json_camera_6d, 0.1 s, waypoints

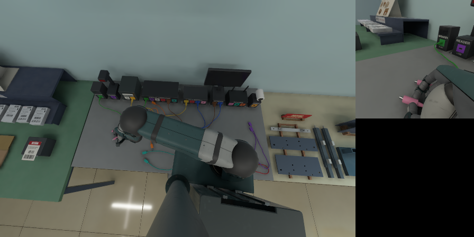R -413 132 910, -52 59 62, -53 -79 31, 0, tips 18 34 106, 19 56 108, 6 43 65. Base. Head 9 69. Camera 903, 0 -36 -93
{"arm": {"position": [-0.413, 0.132, 0.910], "rotation": [-0.671, 0.163, -0.724, -0.526, -0.793, 0.309], "gripper": 0.000, "thumb": [0.018, 0.034, 0.106], "index": [0.019, 0.056, 0.108], "middle": [0.006, 0.043, 0.065]}, "base": [0.000, 0.000, 0.000], "head": [0.149, 1.200]}

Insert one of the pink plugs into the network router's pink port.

{"arm": {"position": [-0.412, 0.125, 0.895], "rotation": [-0.671, 0.163, -0.724, -0.525, -0.793, 0.308], "gripper": 0.000, "thumb": [0.018, 0.040, 0.103], "index": [0.020, 0.050, 0.104], "middle": [0.006, 0.043, 0.063]}, "base": [0.000, 0.000, 0.000], "head": [0.149, 1.200]}
